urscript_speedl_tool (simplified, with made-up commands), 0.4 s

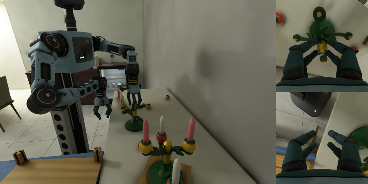R -231 435 751, -1 100 0, 92 1 40, 30, tips 19 -23 131, 19 23 131, -19 23 131, -19 -23 131. L -32 370 774, 0 100 -1, -49 1 87, 21, tips 18 19 131, 19 -18 131, -19 -18 131, -19 18 131. Base. Camera 532, -1 35 94, 100 2 0

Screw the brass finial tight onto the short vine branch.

right: speedl(in_tool([0.000, 0.000, 0.000, 0.00, 0.00, 0.00]), a=5)
right: rq_move(187)
right: set_thumb([0.000, 0.000, 0.000])
right: set_index([0.000, 0.000, 0.000])
right: set_middle([0.000, 0.000, 0.000])
right: set_ring([0.000, 0.000, 0.000])
left: speedl(in_tool([0.001, -0.002, 0.000, 0.01, 0.01, -1.87]), a=5)
left: rq_move(205)
left: set_thumb([0.001, -0.005, 0.001])
left: set_index([0.000, 0.003, 0.001])
left: set_middle([0.000, 0.000, 0.000])
left: set_ring([0.000, -0.006, 0.001])
set_base([0.000, 0.000, 0.000])
